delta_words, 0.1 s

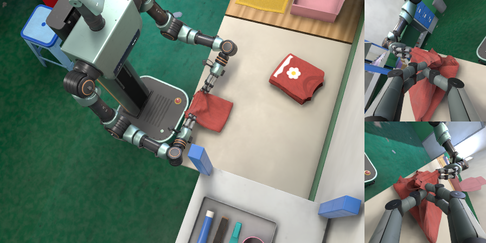R -223 1612 526, 26 35 90, 57 -81 15, 0, tips 0 -5 142, 12 7 144, -12 7 144. L -153 1612 665, -56 36 -74, -22 81 55, 0, tips 0 3 142, 12 -4 145, -12 -6 145. Base. Camera 1695, -15 94 30, 99 16 0

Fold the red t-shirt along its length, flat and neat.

R left 5 down 8 away 2 tipnear 7 ccw 3 tipright 4t500516491i500488494m500486493 L left 4 down 8 away 3 tipaway 1 cw 3 tipright 8t500484491i500514493m500515492
